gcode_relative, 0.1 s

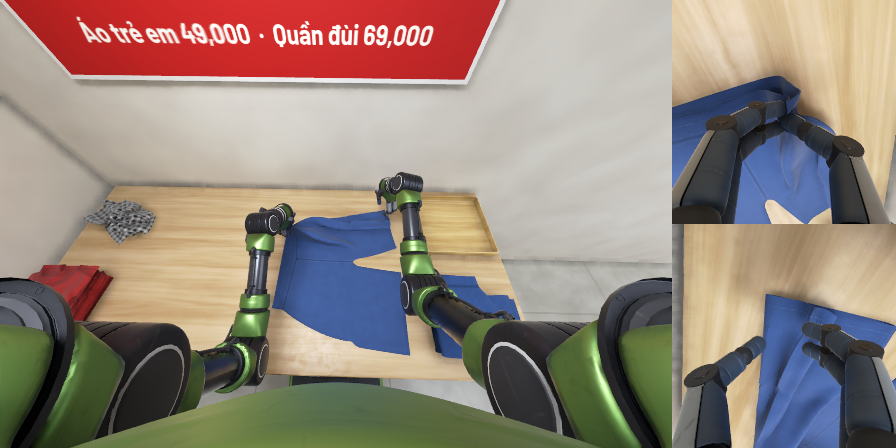R 677 -200 885, 5 0 -100, -90 -44 -5, 37, tips 0 -28 145, 12 26 147, -12 26 146. L 569 185 896, 23 0 -97, 89 -40 22, 0, tips 0 6 141, 12 -7 144, -12 -6 144. Base. Head 0 57. Camera 104 0 1649, 54 0 -84, 0 -100 0

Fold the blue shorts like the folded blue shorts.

T1 G91 G1 X2.1 Y0.2 Z-4.3 A0.0 B0.6 C0.1 S36.2
